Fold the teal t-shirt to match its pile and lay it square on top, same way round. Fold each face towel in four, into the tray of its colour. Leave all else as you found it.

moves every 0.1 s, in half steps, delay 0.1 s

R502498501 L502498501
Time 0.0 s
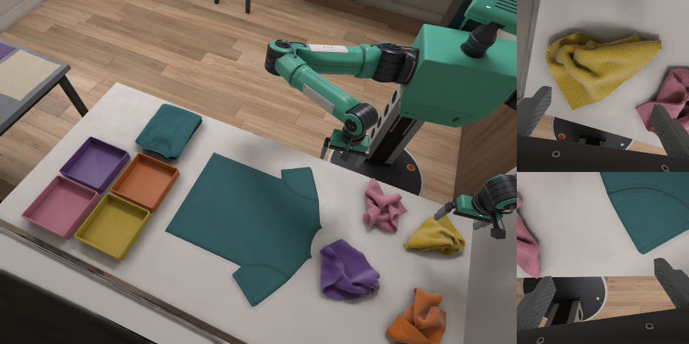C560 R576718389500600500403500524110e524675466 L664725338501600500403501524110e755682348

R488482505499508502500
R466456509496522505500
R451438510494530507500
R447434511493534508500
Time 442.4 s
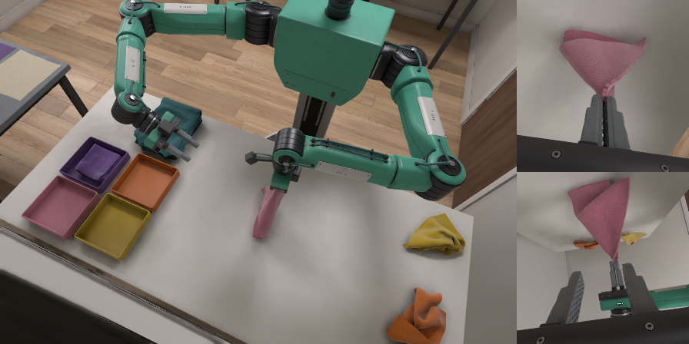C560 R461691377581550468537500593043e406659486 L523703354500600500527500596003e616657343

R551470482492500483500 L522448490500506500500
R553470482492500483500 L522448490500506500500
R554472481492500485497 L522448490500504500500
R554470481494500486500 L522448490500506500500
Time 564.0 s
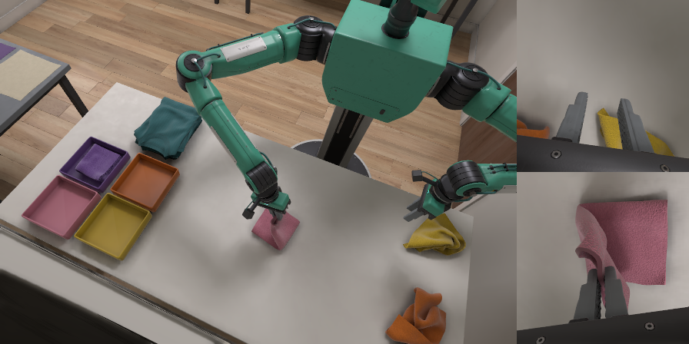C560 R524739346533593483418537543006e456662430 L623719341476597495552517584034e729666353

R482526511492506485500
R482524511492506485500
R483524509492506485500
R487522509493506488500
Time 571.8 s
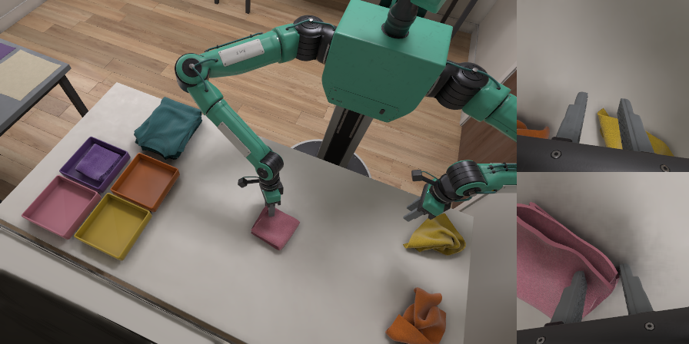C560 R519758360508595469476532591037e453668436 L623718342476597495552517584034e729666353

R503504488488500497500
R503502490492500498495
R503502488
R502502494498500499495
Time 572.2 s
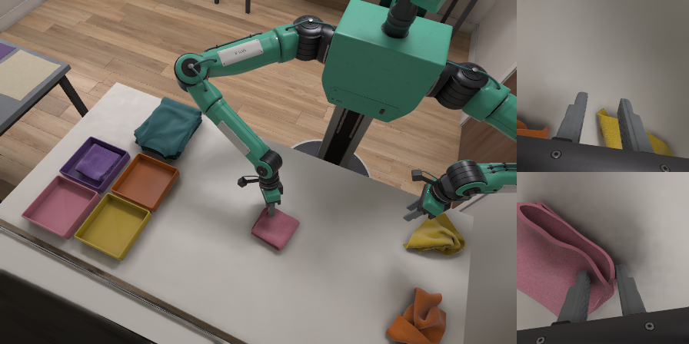C560 R520758358510593464476537590028e453670437 L623719342476597495552517584034e729666353

hold
R499500502500500500495
R499500502
R499502502500502500495
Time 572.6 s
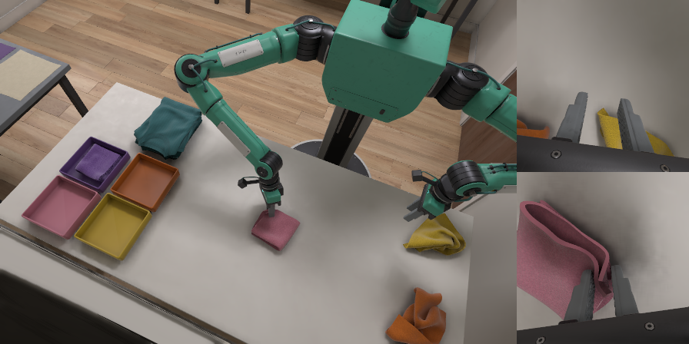C560 R520758357510593463476538589015e453670437 L623718342476597495552517584034e729666353

hold
hold
hold
R499502504502500501495
hold
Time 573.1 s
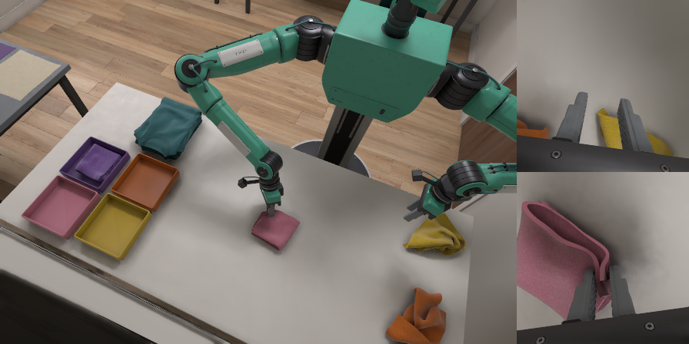C560 R520758357510593463477538590012e453670437 L623718342476597495552517584034e729666353

R499504504500500500497
hold
R498504506502500501497
hold
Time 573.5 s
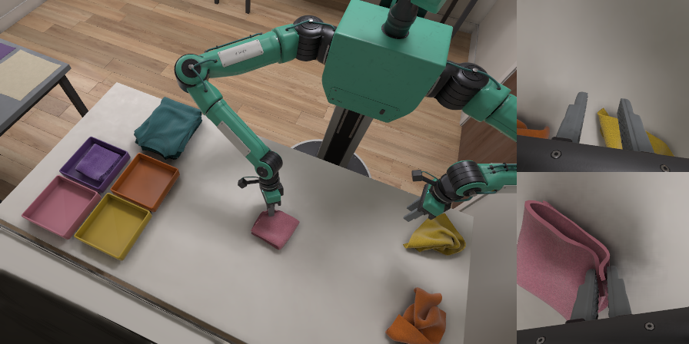C560 R520758357510592463477538589009e453670437 L623718342476597495552517584034e729666353

R501504504
hold
R499504504500500500497
hold
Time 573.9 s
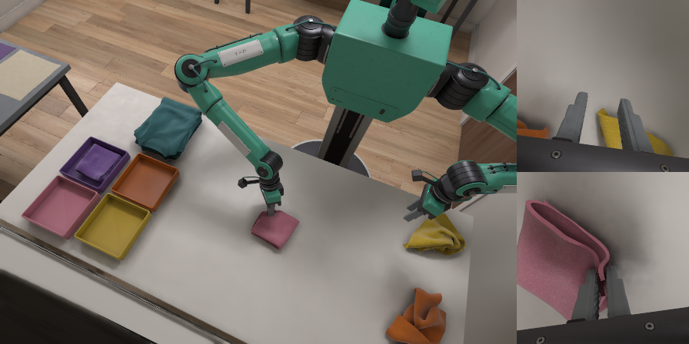C560 R520758357510592463476538589008e453670437 L623718342476597495552517584034e729666353

hold
R499496502504500501500
R502486501
R502480499504500501500
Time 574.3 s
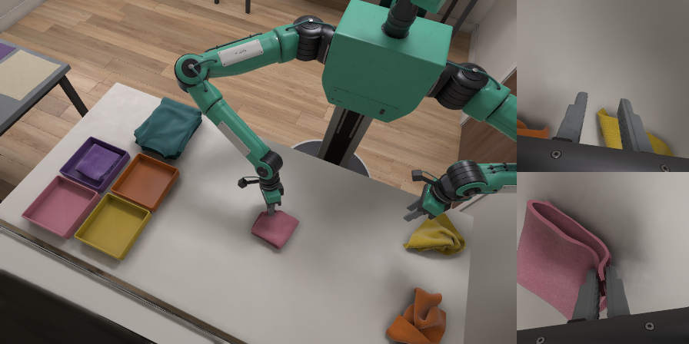C560 R520757357509593464476537590008e453669436 L623719342476597495552517584034e729666353

R502478499504500501500
R501476496504500501497
R501476496504500501500
R504474495506500502500
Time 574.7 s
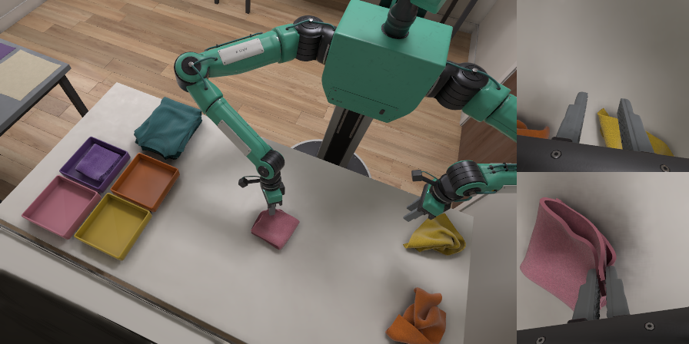C560 R521752356509594467476534591008e454666435 L623718342476597495552517584034e729666353

R504470493508500502500
R503466490508500502500
R503466490508500502500
R503466490510500503500
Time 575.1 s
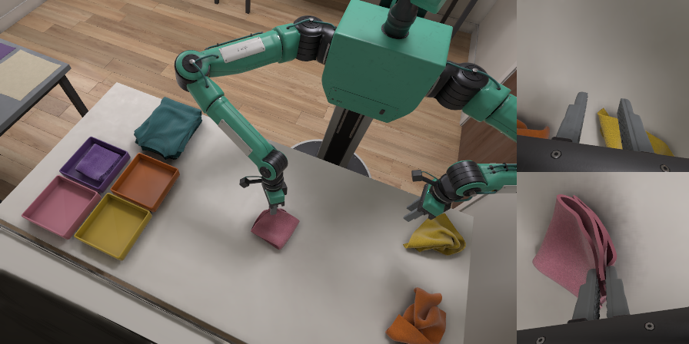C560 R521745354507596473475528593008e455662432 L623718342476597495552517584034e729666353

R502470492510500503500
R502480494
hold
hold
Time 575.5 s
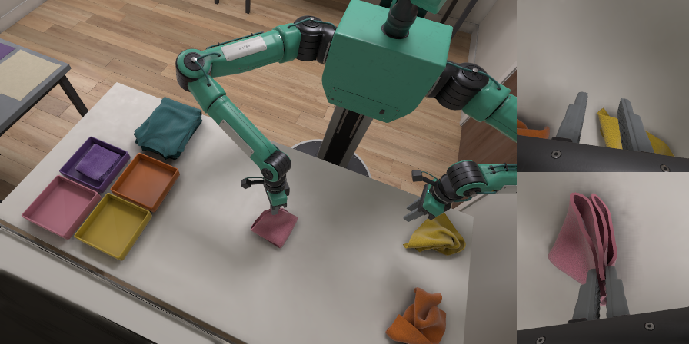C560 R522742353506597476475524594008e457659429 L623718342476597495552517584034e729666353

hold
hold
R501484496504500501500
R503468490506498502500e508478486
R503460488508498502500e511472483
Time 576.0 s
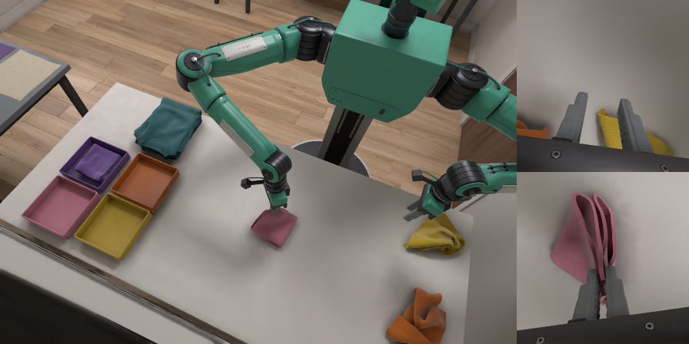C560 R522738351505598479474522594008e457657428 L623719342476597495552517584034e729666353

R503462488508498502500e511478483
R503462488508496502500e511482483
R503464488508496502500e511484483
R502464488508498502500e514482481
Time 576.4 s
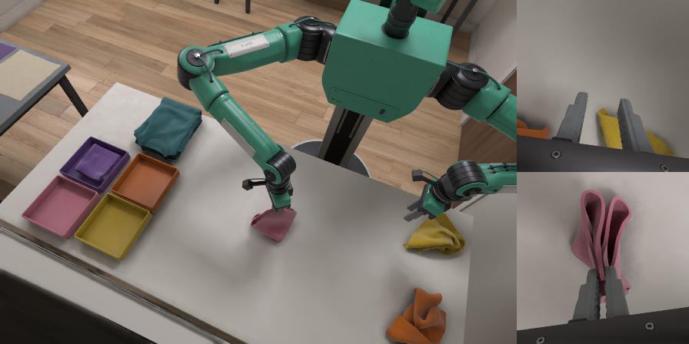C560 R522732349504599484472517594007e460653424 L623718342476597495552517584034e729666353

R503462488508498502500e513478483
R502462488508496502500
R502462488508496502500
R494460484506496502500
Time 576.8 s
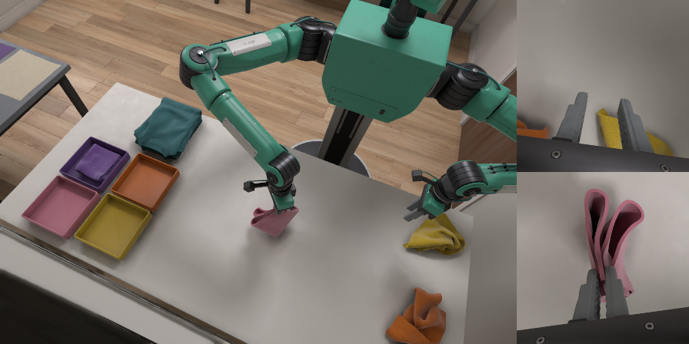C560 R523724345503599489469511595007e463649421 L623718342476597495552517584034e729666353

R490458478
R486458477502496501500
R486458477502496501500
R486456477502496501500
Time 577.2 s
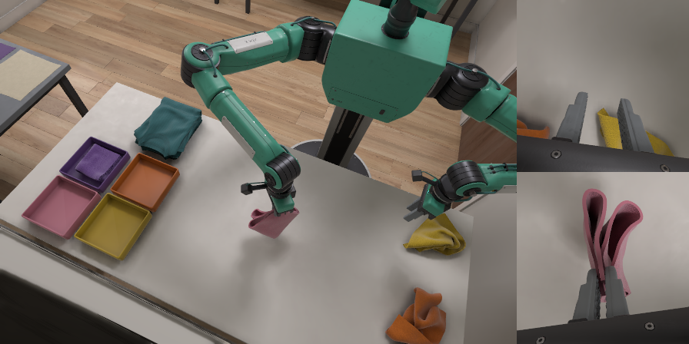C560 R520714340503600491467509594007e464646419 L623718342476597495552517584034e729666353

R484456476504496501500
R484458476
R485460479502496501500
R491472487
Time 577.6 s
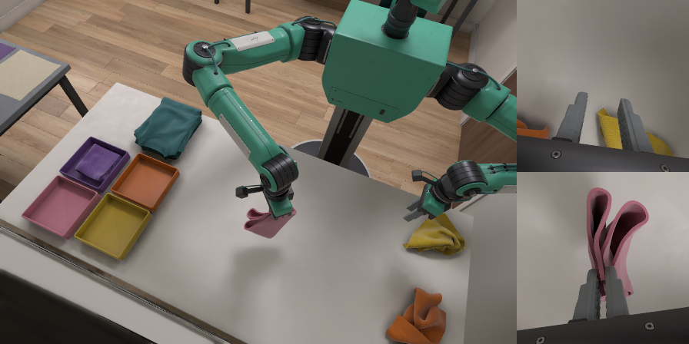C560 R517707335503600493464507593007e466643417 L623719341476597495552517584034e729666353

hold
hold
hold
hold
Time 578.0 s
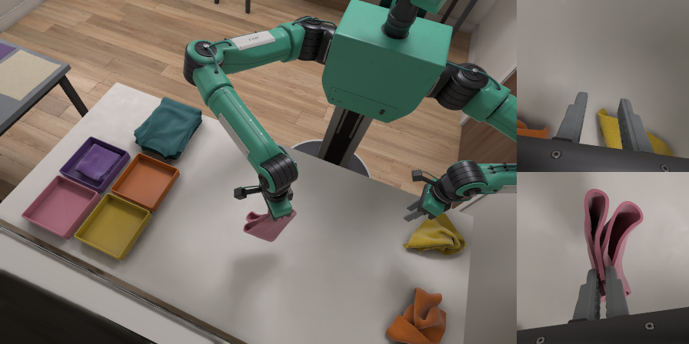C560 R517706334503600493464507593007e467642417 L623718342476597495552517584034e729666353

hold
R499500504
hold
hold
